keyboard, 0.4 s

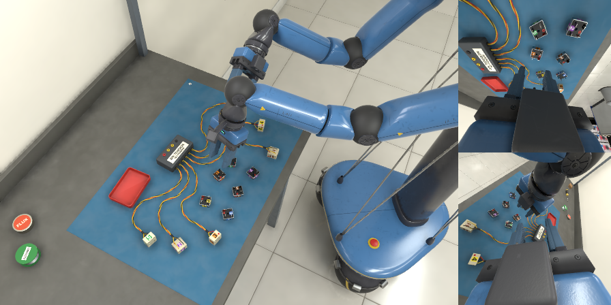R 27 812 732, -37 41 -83, -70 -71 -4, 43. L -16 918 600, -22 95 -22, 71 0 -70, 39. Camera 1011, 1 83 56, 100 -1 0

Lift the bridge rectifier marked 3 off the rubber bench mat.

R> f25 L> f24
